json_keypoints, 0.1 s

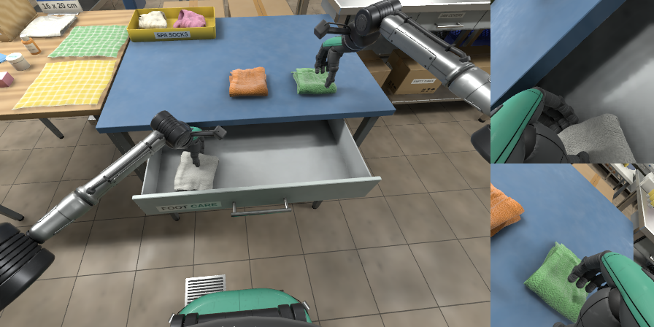R 705 -294 875, -2 0 -100, 100 5 -2, 57, tips 15 11 124, 21 83 125, 4 83 125, -13 83 121, -27 85 109. L 557 95 713, -12 1 -99, -99 8 12, 39, tips 15 -20 124, 21 -74 125, 4 -74 126, -12 -73 122, -28 -74 109. Base. Head -5 47. Camera 136 -13 1267, 57 -5 -82, -8 -100 1
{"right": {"points": [707.5, -294.1, 994.8, 666.7, -295.7, 875.6, 743.5, -292.1, 874.1], "thumb": [15.4, 10.8, 123.9], "index": [21.4, 82.7, 125.4], "middle": [3.9, 82.7, 125.3], "ring": [-12.5, 82.9, 121.4], "little": [-27.3, 85.1, 109.2]}, "left": {"points": [570.8, 94.2, 832.6, 527.4, 97.1, 717.0, 585.8, 92.5, 710.0], "thumb": [15.1, -19.7, 124.3], "index": [21.0, -73.8, 125.3], "middle": [3.8, -73.5, 125.6], "ring": [-12.3, -72.9, 121.9], "little": [-27.5, -74.5, 109.0]}, "base": [0.0, 0.0, 0.000], "head": [-0.080, 0.820]}

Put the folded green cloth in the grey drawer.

{"right": {"points": [707.5, -294.2, 994.8, 666.6, -295.8, 875.5, 743.7, -292.1, 874.0], "thumb": [15.4, 10.9, 124.0], "index": [21.4, 82.9, 125.1], "middle": [3.9, 82.6, 125.4], "ring": [-12.4, 83.3, 121.6], "little": [-27.3, 84.6, 109.3]}, "left": {"points": [569.0, 95.4, 834.9, 532.0, 98.1, 717.4, 588.5, 93.7, 713.2], "thumb": [15.1, -21.1, 124.1], "index": [21.1, -73.4, 125.4], "middle": [3.8, -73.3, 125.6], "ring": [-12.2, -73.3, 121.9], "little": [-27.7, -74.1, 109.4]}, "base": [0.1, 0.0, 0.000]}
